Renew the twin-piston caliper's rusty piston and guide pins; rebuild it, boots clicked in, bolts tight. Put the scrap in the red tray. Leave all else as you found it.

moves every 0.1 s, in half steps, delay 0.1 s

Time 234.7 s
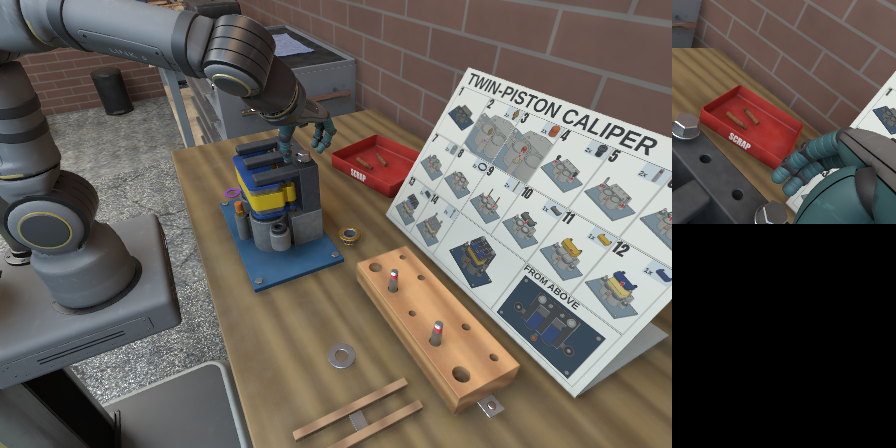C538 R485569387480592532581497559044t513511604i520567605m506568606e399518368

R500514504552536539500
R494526515539528529500
R490536524525518518500
R484544530
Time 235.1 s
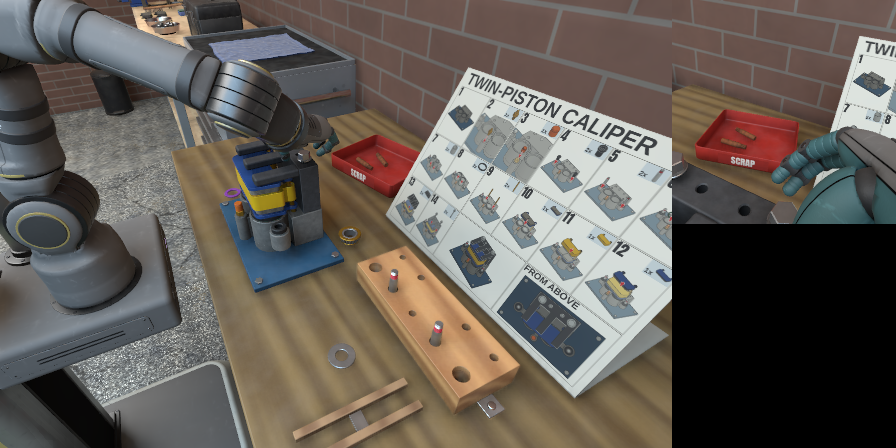C538 R484572390472578556590500544044t513511604i520567605m506568606e401518368

R482546534
R484546535
R486542531
R491530522
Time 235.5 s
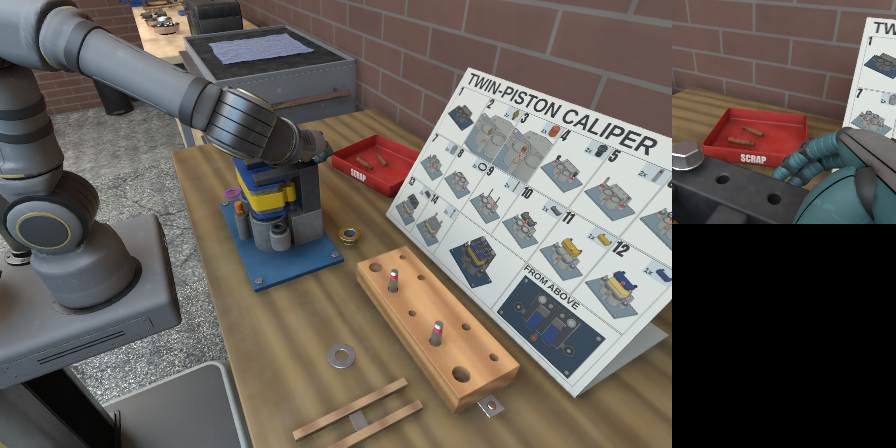C538 R482578395472577558590500543044t513511604i520567605m506568606e400518369

hold
hold
hold
hold
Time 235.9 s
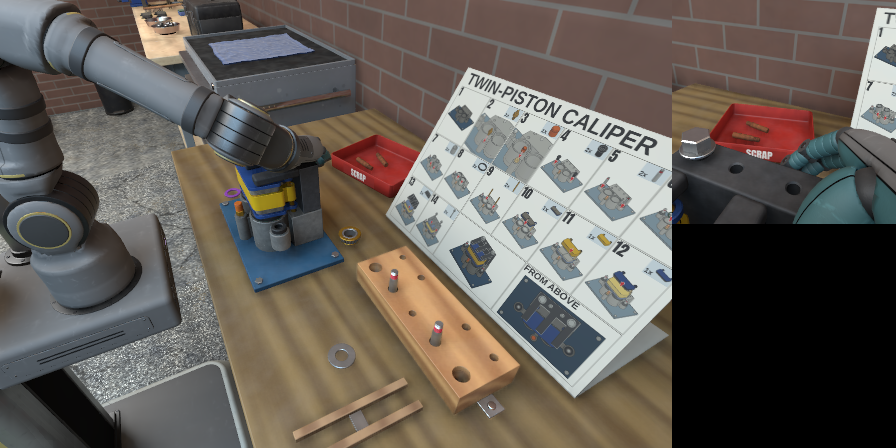C538 R481580396472577558590500543044t513511604i520567605m506568606e400518369

hold
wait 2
R499500502
hold
hold
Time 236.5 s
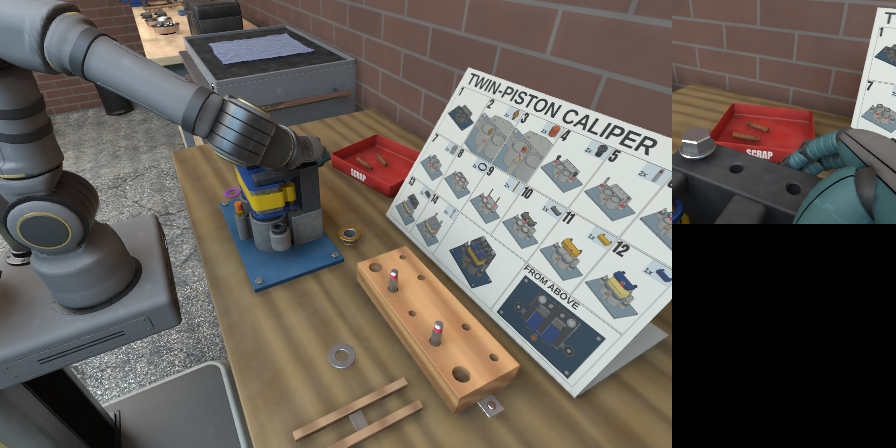C538 R481580396472577558590500543044t513511604i520567605m506568606e400518369

hold
hold
Rt500504500i500496500m500496500
Rt500506500i500495500m500494500
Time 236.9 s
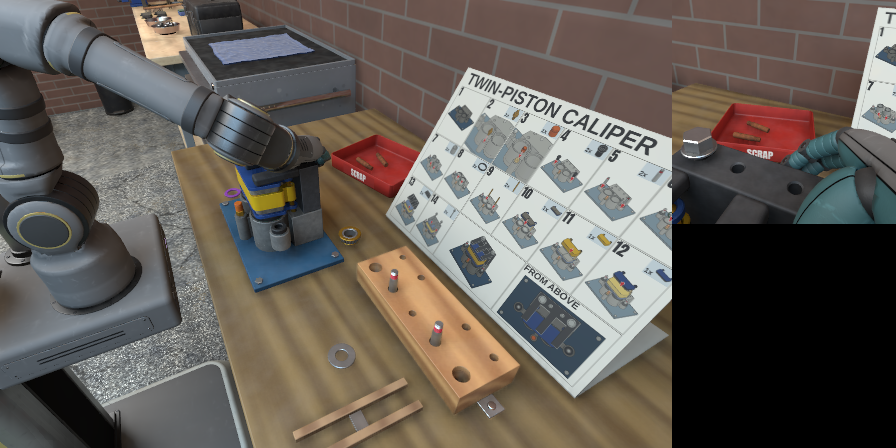C538 R481580396472577558590500543044t512511604i520567605m506568606e400518369

hold
Rt501505500i500495500m500494500
R502500501t501504500i500495500m500494500
Rt501504500m500494500
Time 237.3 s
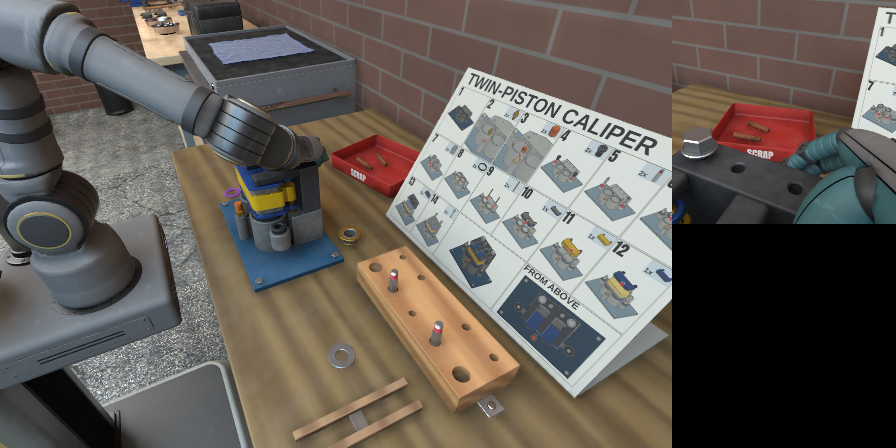C538 R481580396472577558590500543032t512517604i520562605m506561606e400518369

Rt501504500i500501500m500500499
Rt501510498i499496499m499495498
Rt503523493i499489497m499488495
Rt504534486i498482495m499481493
Rt505534485i498482494m499481492
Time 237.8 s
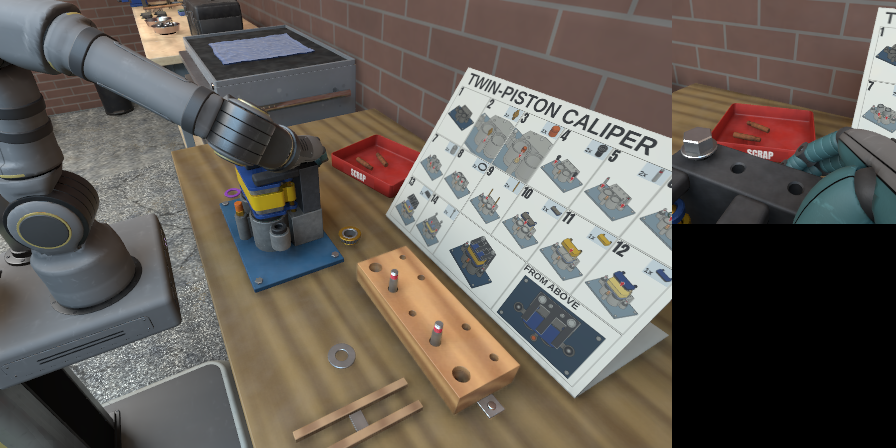C538 R481581397472577558590500543027t512520604i520559605m506559605e400518369

R503496499503500504500t504531488i498484495m499482493
R504492497506500505500t503525492i498487497m499486495
R505488498509500509500t503526491m499485495
R504486497t504528489i499486496m499485494
R504488497506500505500t505532487i499484495m499483493
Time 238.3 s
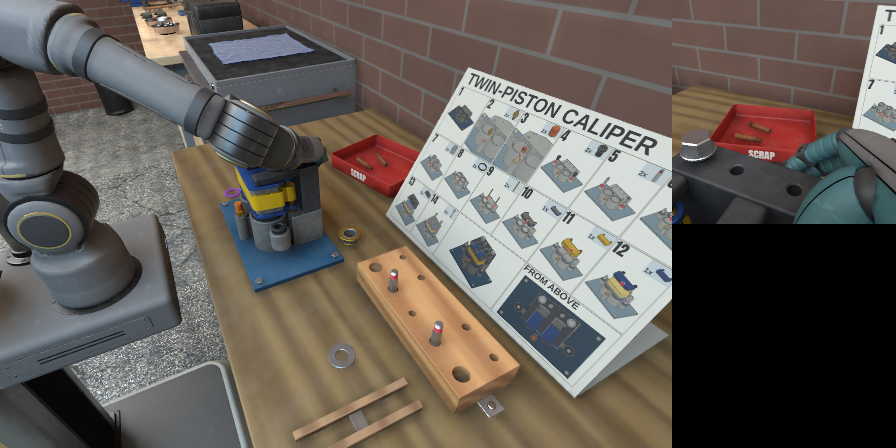C538 R481580397470574560590502543027t511519604i519559605m505559606e401518369

Rt506535485i499482494m500481492
Rt507536484
hold
hold
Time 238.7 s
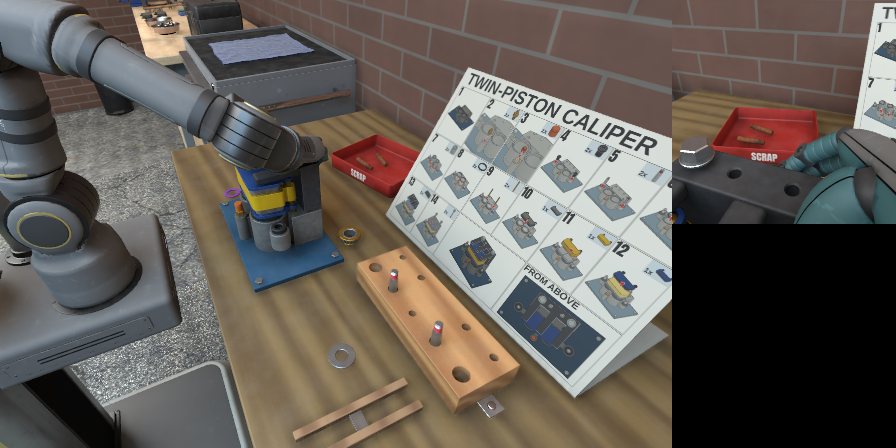C538 R481580397469573561590502543027t511519604i521558605m507558605e402518369

R501488498500502500500
R501484498
R501482498502504501500
R501482498503504499500
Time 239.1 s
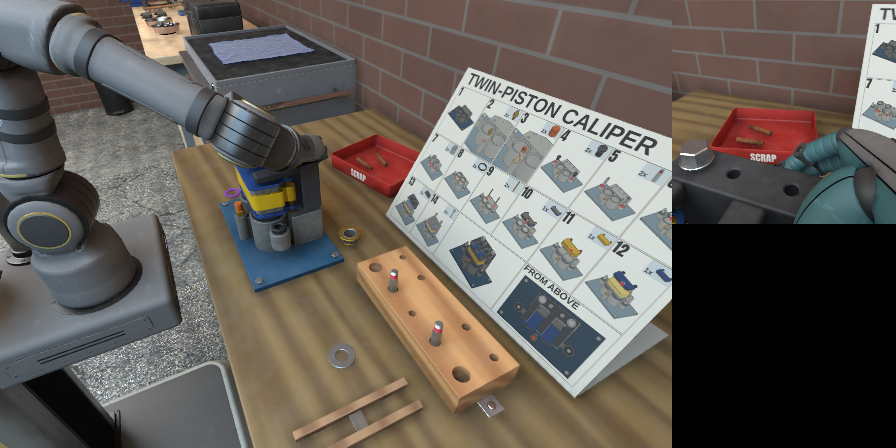C538 R481579397469573562591502542026t511519604i521558605m507558605e401518369

R501484498
hold
hold
R504490497500500500500
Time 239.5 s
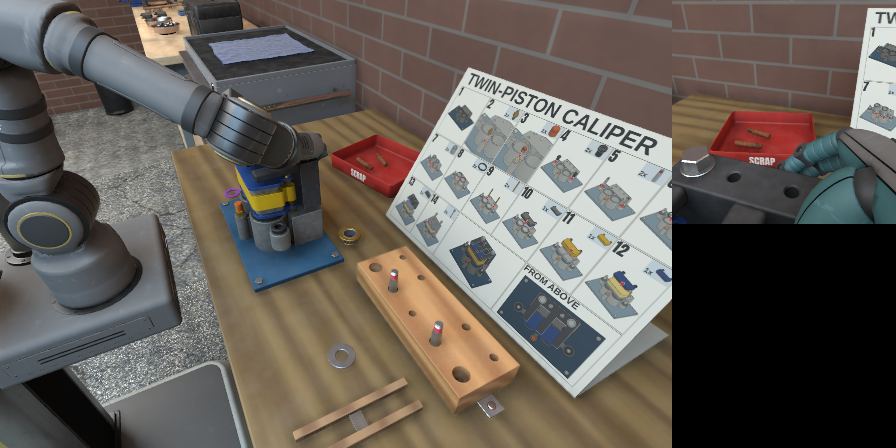C538 R481578397471572563591502541026t509519604i521558605m507558605e400518369

hold
hold
R502486496
R503476499501502503500
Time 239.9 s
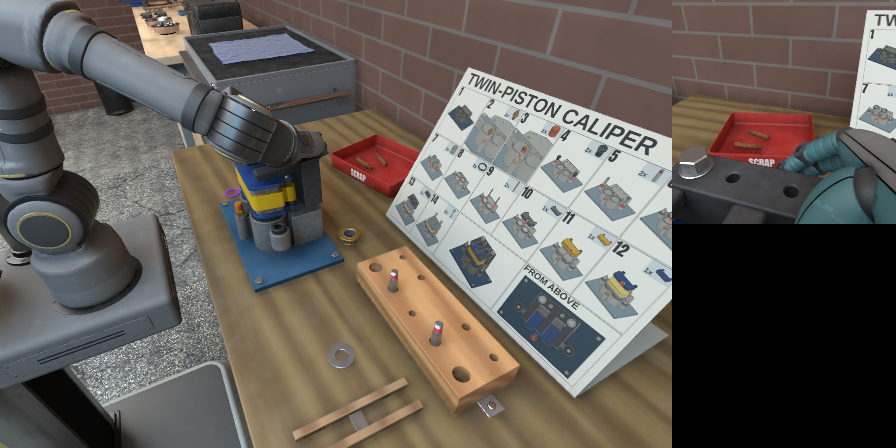C538 R481577397471572563591502541026t509519604i521557605m507558605e400518369

R504460500502504505500
R504450502502506505500
R504450502502506505500
R502456501502504505500m497480491
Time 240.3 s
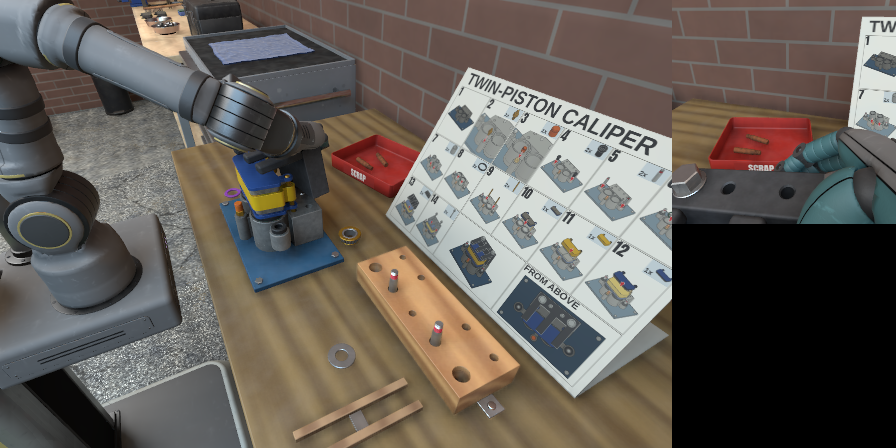C538 R482572397471571564592504539026t505520604i521557605m507559606e398518368

R504462497
hold
hold
Rt514536485
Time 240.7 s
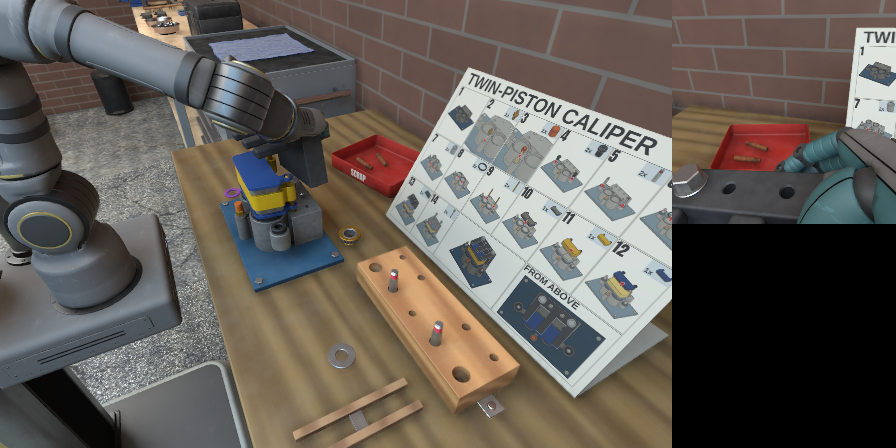C538 R482568397470570564592505538026t505519604i521557605m505559606e398518368

hold
hold
R501482494
R499470488
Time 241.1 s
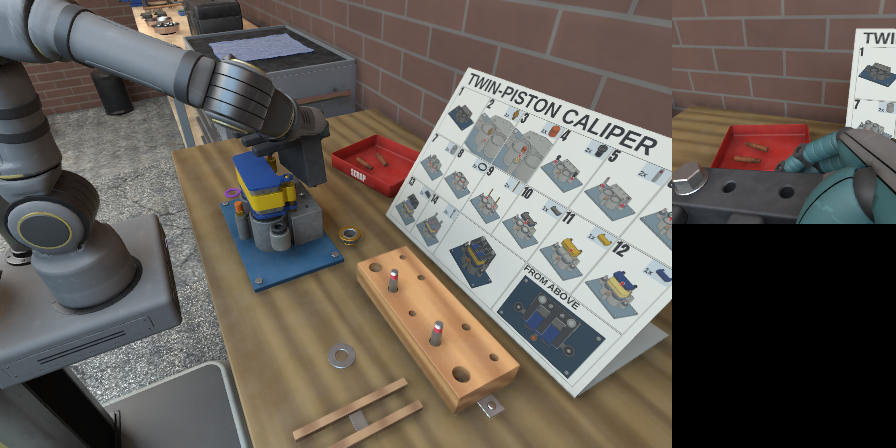C538 R482568397470570564592505538026t506519604i521557605m505559606e398518368

R500452479501502503500
R499440468501504503500
R498438456503504504500
R497446442503506504500
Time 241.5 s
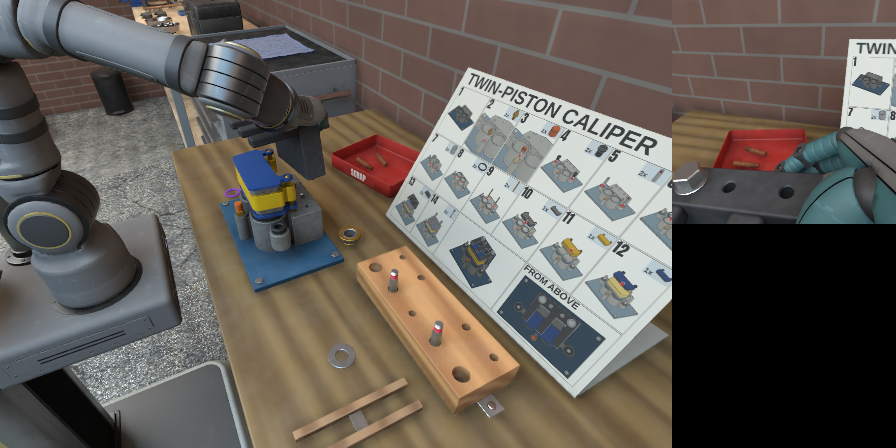C538 R482561393470570565593505537026t507519604i521557605m505559606e397518367

R496454426504506505500
R496464412504508505500t514536484i496484494
R497478399504508505500
R496492392504508505500
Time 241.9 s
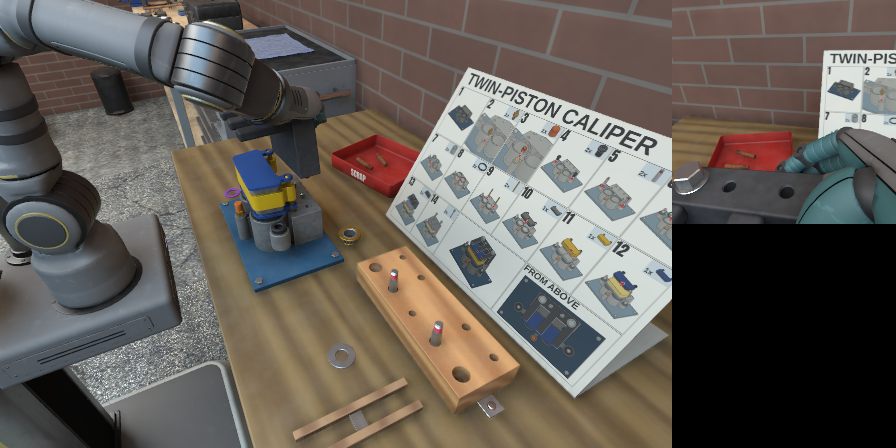C538 R482555382471568568594506533026t508519604i519557605m505559606e398518367

R494504382505510507500
R493512376505510507500
R493516381505510507500
R494520395505508507500
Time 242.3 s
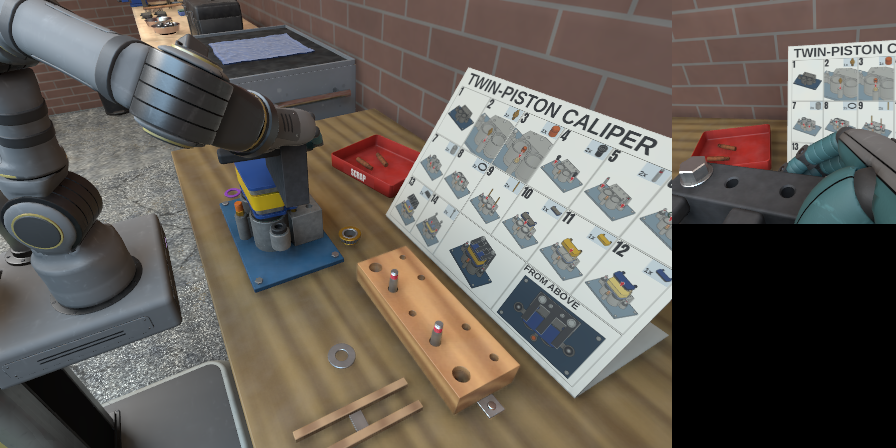C538 R481557364473565571595508528026t509519604i518558605m505559606e404519365

R494528413503506506500
R496538426504506505500
R496554426504506505500
R496568421504506505500t510536484
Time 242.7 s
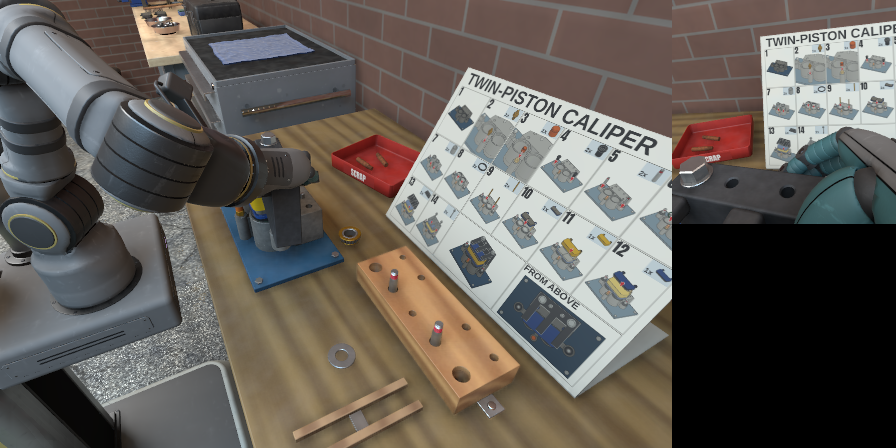C538 R480563352474563573596510526026t509519604i518558605m505559606e412522363

R496582414503508506500
R495586416
R495584427503506504500
R497578446503504504500
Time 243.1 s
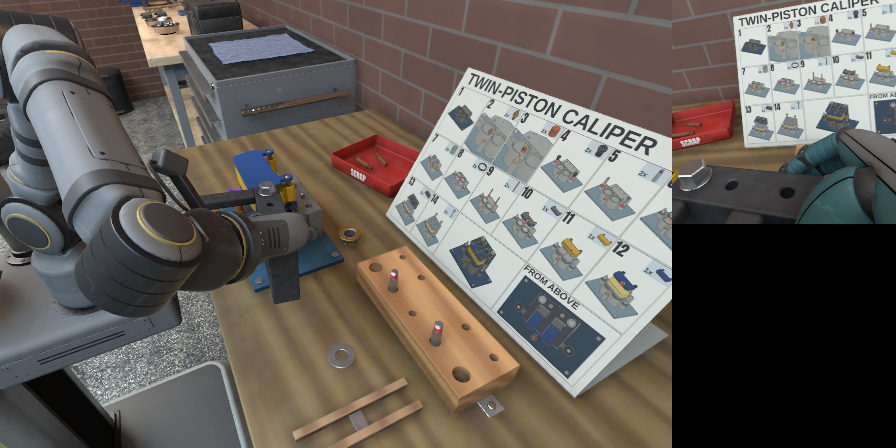C538 R480576339475561575597512522026t508519604i518558605m505559606e421527357

R498574465
R499568481
R498558490
R499546497
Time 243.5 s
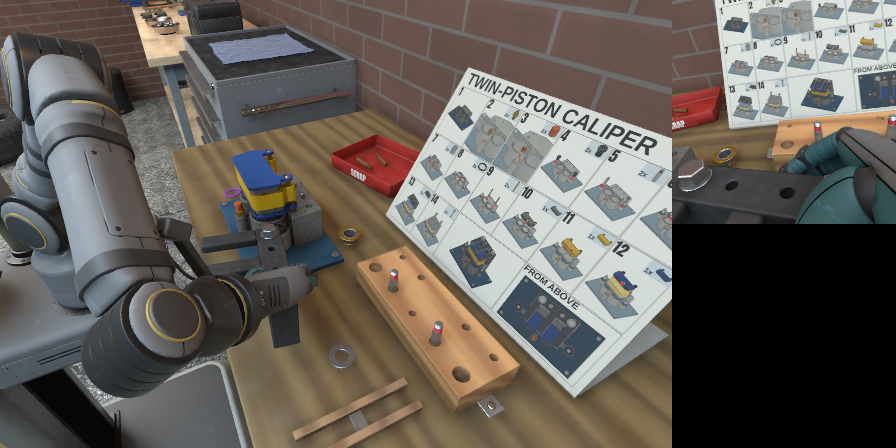C538 R479588335476560576597512521026t508519604i518558605m505559606e426531354

R498528499
hold
hold
hold
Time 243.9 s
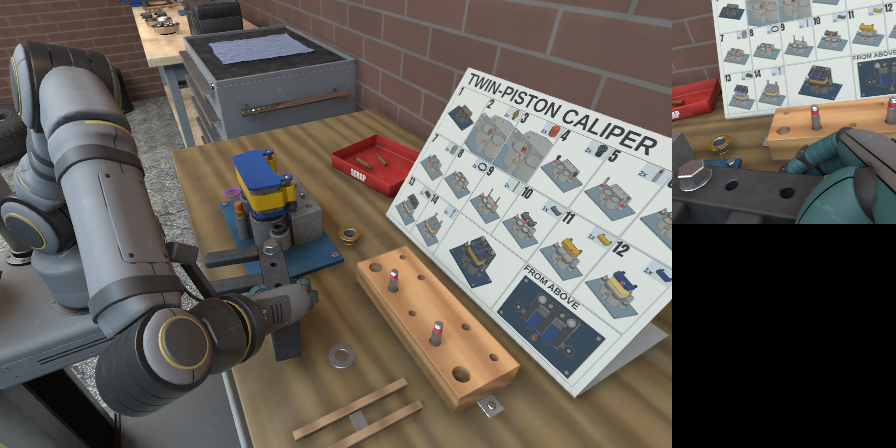C538 R479592335476560576597512521026t508519604i518558605m505559606e428532353

hold
R500506500502498496500
R500516500503496495500t510535485
R500524500504494493500
R500522500
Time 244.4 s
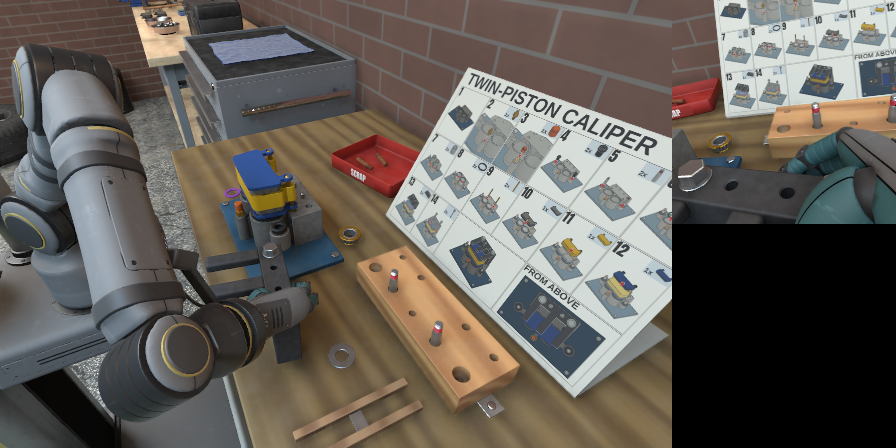C538 R479594335476560576597510523026t507519604i518558605m505559606e429533352

R500518500502496496500
R500514500
R500508500
hold
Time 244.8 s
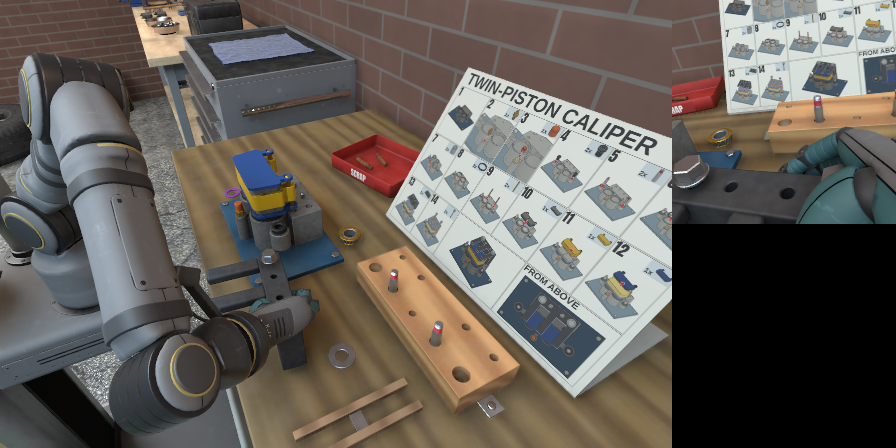C538 R479598335476560576597508525026t507519604i518558605m505559606e430535351

hold
R500498500
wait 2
R499502502t505519495i500491498m500489496
Rt499500500i499500500m500499500
Rt500499500i500501500m500501500
Rt500499500i499502500m500502500
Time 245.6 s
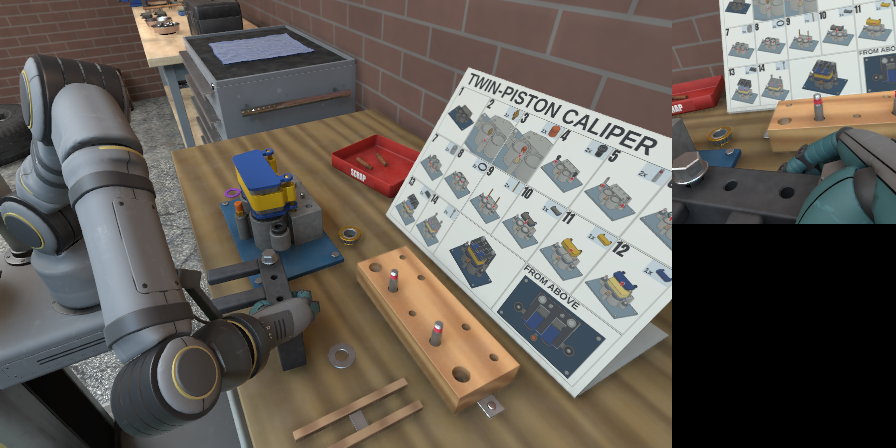C538 R479598335476560576597508525030t507517604i518559605m505560606e430535351

Rt500499500i500502500m500502500
Rt500498500i500503500m500502500
Rt503491499i501509500m500508499
Rt505485499i501514500m500512499
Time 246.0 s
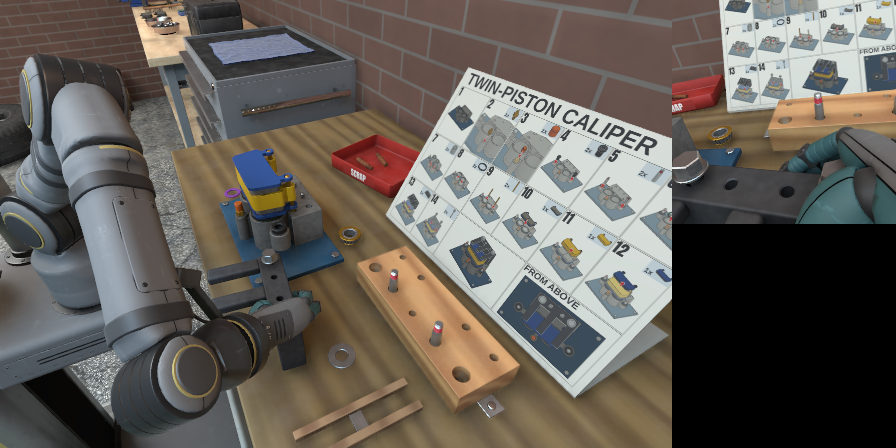C538 R479598335475560576597508525035t507515604i518563605m505563606e430535351

Rt506479499i501518500m500516499
Rt507480499i501513500m500511500
Rt507484499i501506500
Rt508489499i501500500
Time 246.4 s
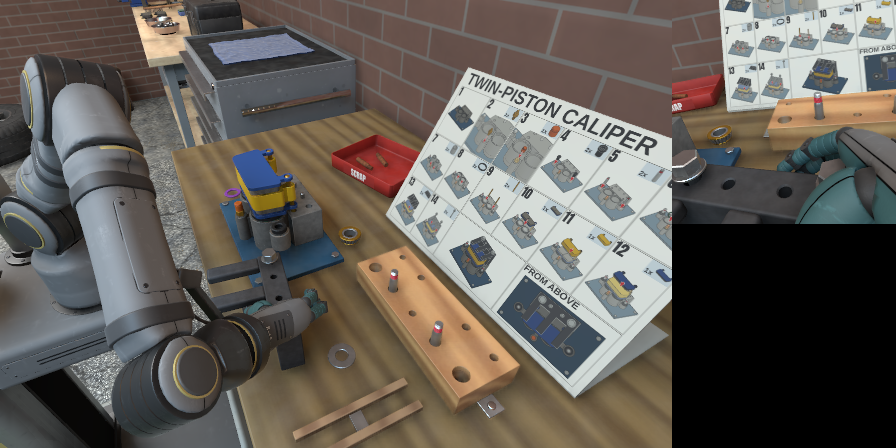C538 R479598335475560576597508525070t510496604i520580605m505578605e430535351

R500496500497498496500t508493499
R500494500490496493500t509496499i500499500
R500490500480492487500t509499500
R501488498470488480500t508501500
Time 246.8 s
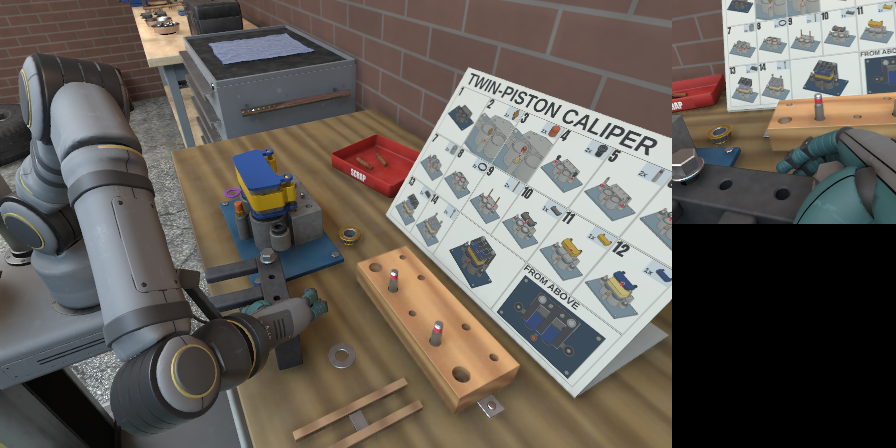C538 R479598335476564573596506526073t512493603i520578605m505578605e429534352

R503482495470488480500t508502500
R506474489474490484500t507503500
R509462478482494491500t506504501
R515446463t504504501e503502495
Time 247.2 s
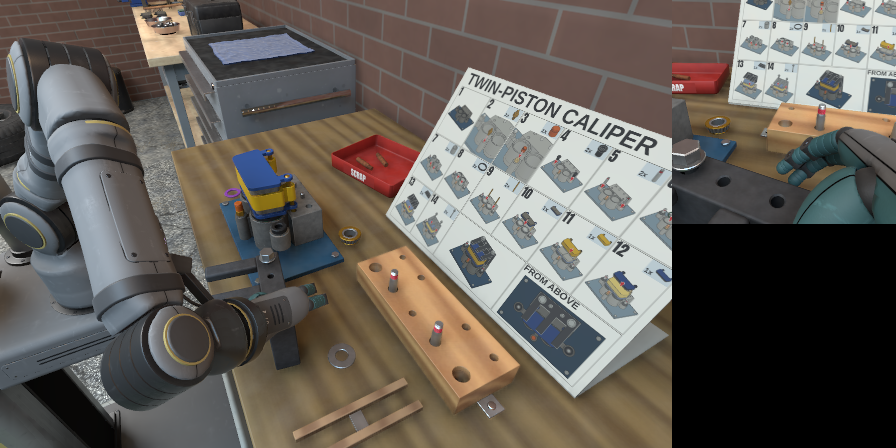C538 R480595333479575562595500531070t516495604i520578605m505578605e426531354

R518434453t503505501e507510486
R518428448498500499500t496503501e511514479
R511432470495498497500t495502500
R502440505489498494500t495501500
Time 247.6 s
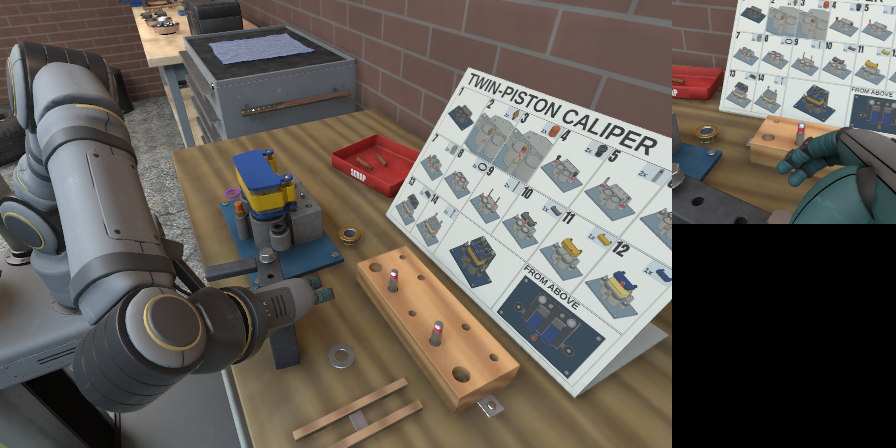C538 R482586326480577560595500532066t516499605i520578605m505578605e428533351

R488448553480496492500
R477454596472496490500
R468458625466494487500t499500500
R460460641463492485500
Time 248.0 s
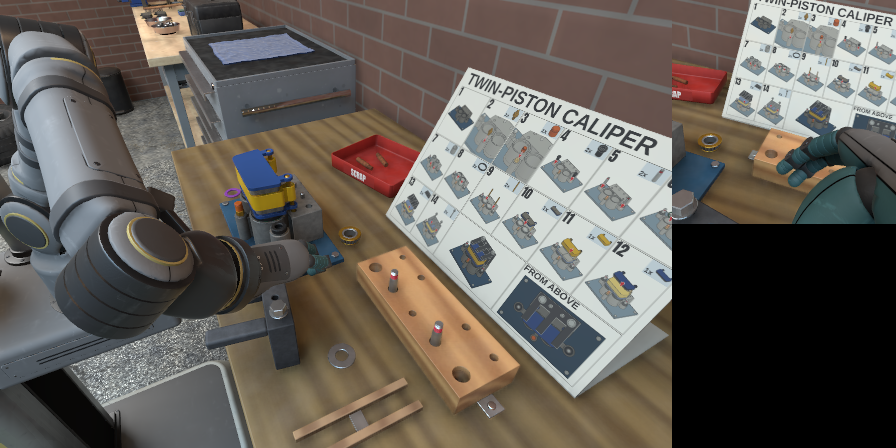C538 R480578336483585550594500533066t513500604i520578605m505578605e416523360

R459462648463492485500
R458464649461492484500
R459464650462492482500
R459462650462492482500
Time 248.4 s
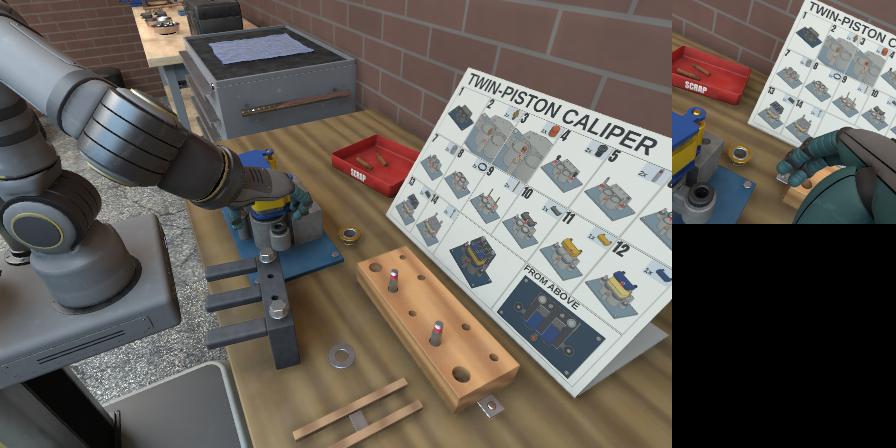C538 R474573358488594531593500537066t513500604i520578605m505578605e387517364

R459468650460492481500
R459478650459492483500
R462496641463492485500
R467514623469494486500
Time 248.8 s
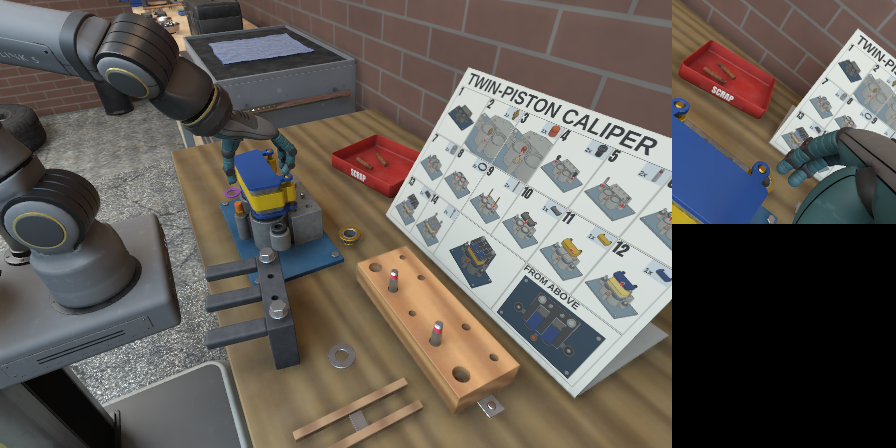C538 R468570380495599510591500541066t513500604i520578605m505578605e370520364

R475536591478494491500
R486554556486496493500
R494566529
R499566511
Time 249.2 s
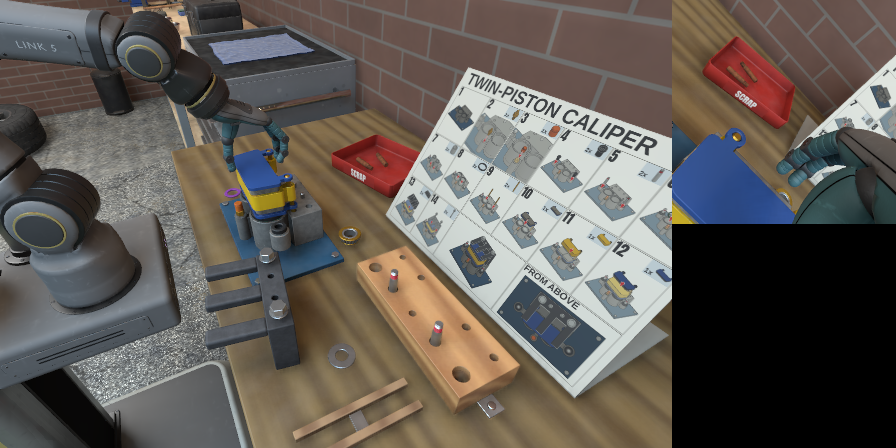C538 R465576391500600500590500543066t513500604i520578605m505578605e366521365

R501554503
R500534500
hold
hold
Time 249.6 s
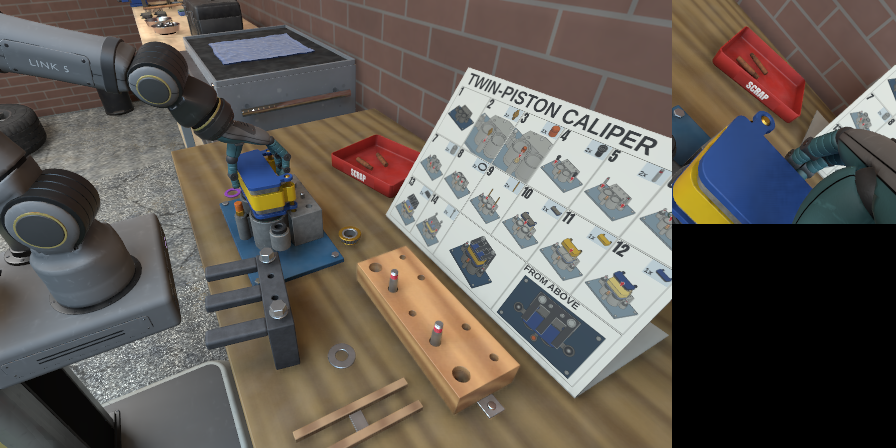C538 R465583391500600500590500543066t513500604i520578605m505578605e367521364

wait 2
Rt500503500i500497500m500497500
Rt500505500i500495500m500495500
Rt500505500
Rt500505500i500495500m500495500
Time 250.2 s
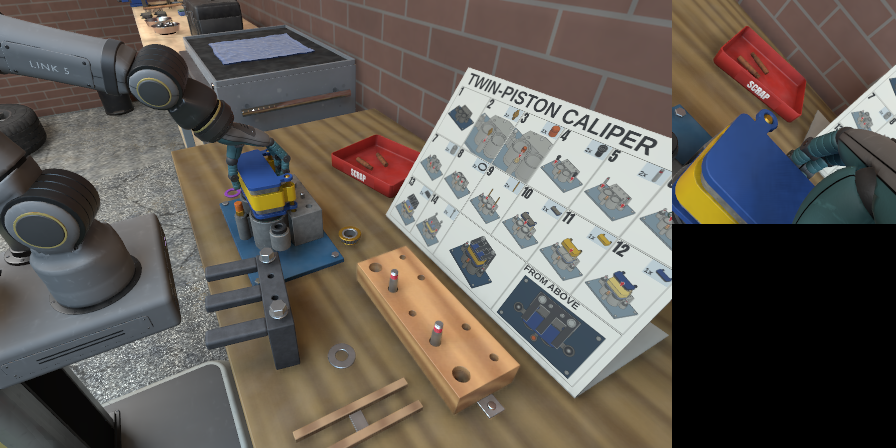C538 R465583391500600500590500543060t513503604i520575605m505575605e367521364

Rt500505500i500495500m500495500
Rt500505500i500495500m500495500
Rt499500500i500495500m500495500
Rt500499500i500495500m500495500
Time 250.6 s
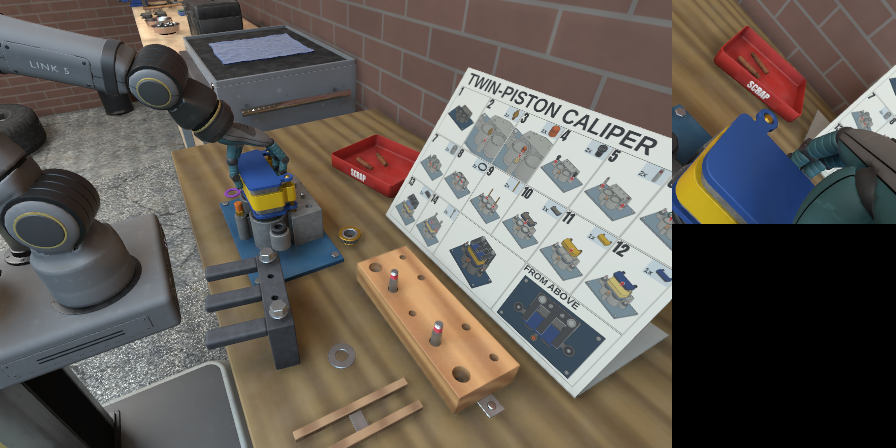C538 R465583391500600500590500543051t513506604i520570605m505570605e367521364

Ri500495500m500495500
Rt500506500i500499500m500498499
Rt501516499i499496500m500496499
Rt501525497i499492499m500492498
Rt501524497i499490499m500490498
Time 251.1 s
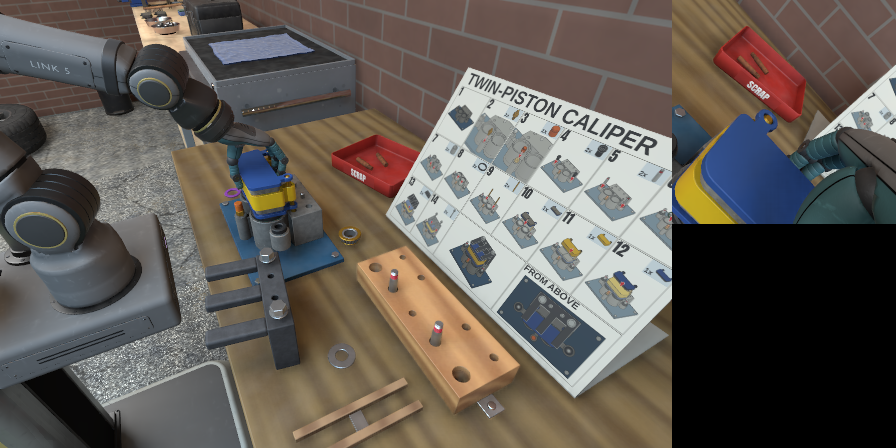C538 R465583391500600500590500543048t513507604i520568606m505568605e367521364

R503492499t501524496i499488498m500488497
R504484500
R504468500
R502454501
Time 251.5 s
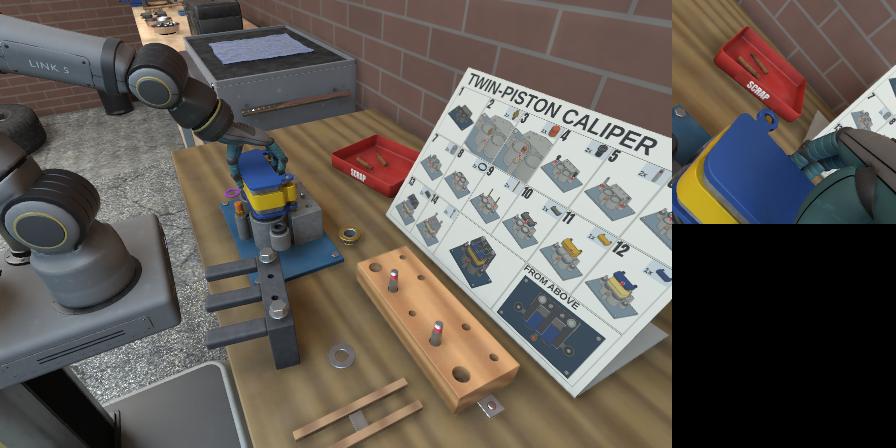C538 R465582391500600500590500543046t513508604i520567605m505568605e366521364

R502444501
R500436500
R503438499
R501444498
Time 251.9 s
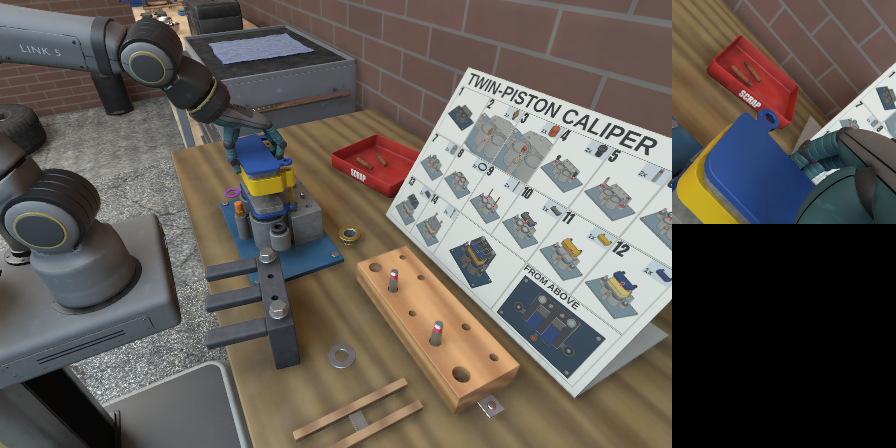C538 R465574391500600500590500543046t513509605i520568605m505568605e365522365

R503460499
hold
hold
hold
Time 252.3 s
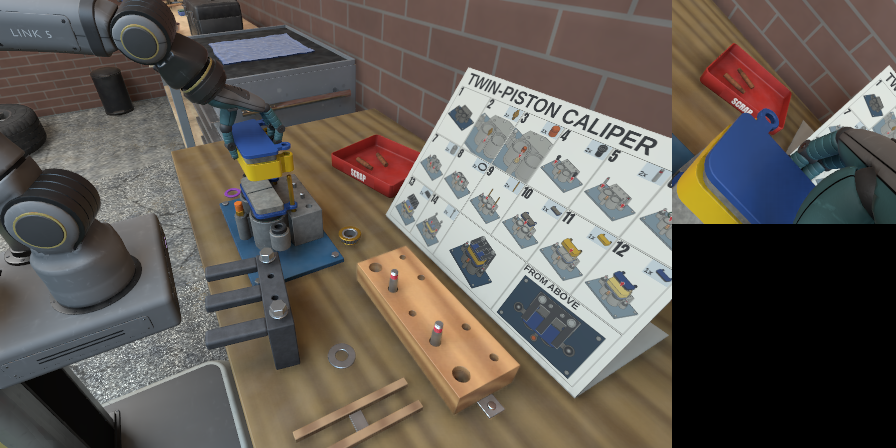C538 R465569391500600500590500543046t513509605i520568605m505568605e365522365

hold
R503492515499498502500
R507486533499496502500
R515476562501490503500
R520468587501486503500
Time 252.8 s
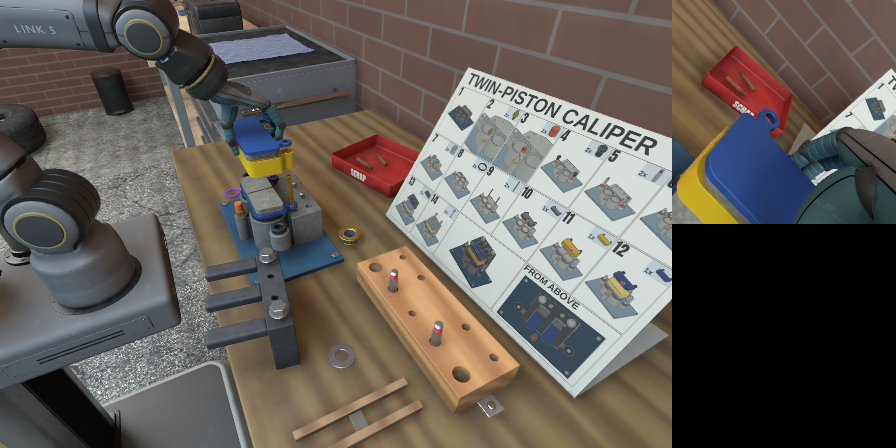C538 R465568395499600499589501545046t513508605i520568605m505568605e367521365

R525470611501482503500
R528478628501480503500
R529500633501478503500
R528522632502478501500
